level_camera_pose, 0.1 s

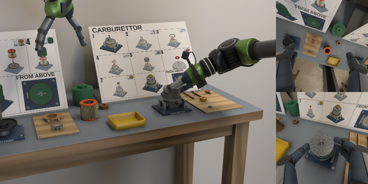R 115 351 1106, -57 62 54, 69 0 73, 63, tips 0 -41 145, 12 40 147, -12 40 146. L -246 184 1074, -2 100 3, 82 0 57, 126, tips 0 75 145, 12 -74 147, -12 -74 147. Base. Camera 423, 0 31 95, 100 1 0
R529588527443562554569500573063t500500500i500500500m500500500 L439546518498600503582500557126t500500500i500500500m500500500 B500500500

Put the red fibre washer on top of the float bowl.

R530581527444564553569500572064i500501500 L439546519
